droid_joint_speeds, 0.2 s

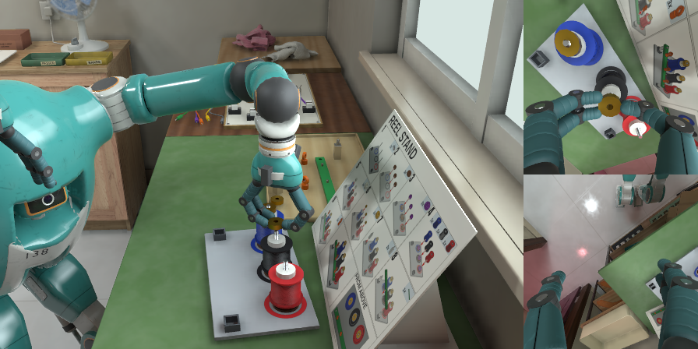R joints 163 85 -83 111 132 -111 -23, 379 -223 280, 0 0 -100, 0 100 0, 126, tips 0 -75 146, 12 74 147, -12 74 147. L joints 128 56 -72 81 -80 100 57, 589 138 108, -1 0 -100, 100 5 -1, 21, tips 0 20 129, 12 -18 130, -12 -18 131. Torso joints 292. Base. Camera 1009 -551 628, -49 74 -46, 84 54 -2

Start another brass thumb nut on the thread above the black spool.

[0.00, 0.00, 0.00, 0.00, 0.00, 0.00, 0.00, 0.00, 0.000, 0.000, 0.000, 0.000, 0.000, 0.000, 0.000, 0.000, 0.000, -0.01, -0.07, -0.05, -0.07, -0.03, 0.03, 0.03, 0.95, 0.000, 0.000, 0.000, 0.000, 0.000, 0.000, 0.000, 0.000, 0.000, 0.000, 0.000, 0.000, 0.00]
